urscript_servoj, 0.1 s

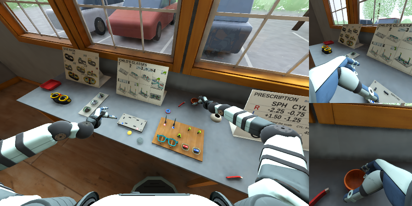R joints 80 52 72 72 10 16 -17, 683 -329 39, 47 52 -71, 74 -68 -1, 53, tips 13 -7 104, 13 82 106, 5 37 62, -8 34 56. L joints 91 80 77 135 34 49 0, 493 260 146, 52 -52 -68, -71 -71 0, 61, tips 13 11 103, 13 -89 104, 5 -37 62, -8 -34 56. Torso joints 736. Base. Head 0 49. Camera 134 1 647, 66 0 -75, 0 -100 0
servoj([1.3913, 0.8999, 1.2488, 1.2579, 0.1755, 0.2844, -0.2937]) # right
rq_move(86) # right
set_thumb([0.013, -0.007, 0.104]) # right
set_index([0.013, 0.082, 0.106]) # right
set_middle([0.005, 0.037, 0.062]) # right
set_ring([-0.008, 0.034, 0.056]) # right
servoj([1.5933, 1.3942, 1.3424, 2.3481, 0.5860, 0.8577, 0.0001]) # left
rq_move(63) # left
set_thumb([0.013, 0.011, 0.103]) # left
set_index([0.013, -0.089, 0.104]) # left
set_middle([0.005, -0.037, 0.062]) # left
set_ring([-0.008, -0.034, 0.056]) # left
set_torso([0.736])
set_base([0.000, 0.000, 0.0000])
set_head([-0.0008, 0.8498])

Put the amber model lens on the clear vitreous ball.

servoj([1.3835, 0.8910, 1.2456, 1.2486, 0.1647, 0.2867, -0.2921]) # right
set_index([0.013, 0.085, 0.105]) # right
set_middle([0.005, 0.037, 0.063]) # right
set_ring([-0.008, 0.034, 0.055]) # right
servoj([1.5934, 1.3960, 1.3426, 2.3500, 0.5854, 0.8582, -0.0002]) # left
set_thumb([0.013, 0.010, 0.103]) # left
set_index([0.014, -0.089, 0.104]) # left
set_middle([0.005, -0.036, 0.062]) # left
set_base([0.000, 0.000, 0.0001])
